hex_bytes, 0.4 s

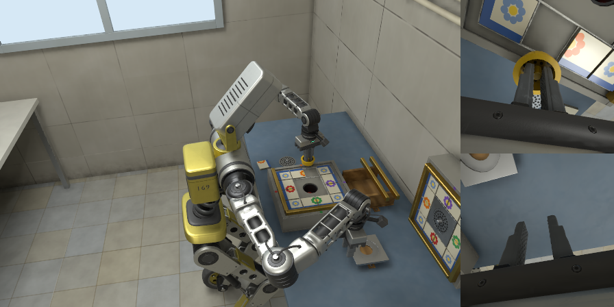R 300 998 765, 0 100 0, 12 0 -99, 28. L 259 1035 1278, 0 100 1, -93 1 -37, 11. Base. Camera 1161, -5 61 79, 100 8 0

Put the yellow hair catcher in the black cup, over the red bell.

800800800800800800BE4C039F97F4800800800FFF800800800
